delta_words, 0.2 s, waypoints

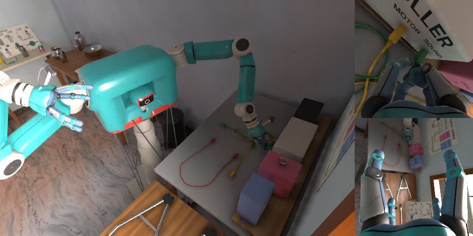R -304 334 453, 84 53 13, 23 -12 -97, 126, tips 0 -73 123, 72 0 123, 0 72 123, -72 0 123. L 351 782 646, 46 80 -39, 61 -60 -52, 0, tips 0 -16 98, 7 0 123, 0 15 75, -9 0 124. Base. Camera 834, -6 65 75, 100 10 0

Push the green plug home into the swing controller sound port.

R right 1 near 1 tipaway 0 L right 3 up 1 near 3 tipaway 0t500492487i506500499m500502504r498500499 B500500500
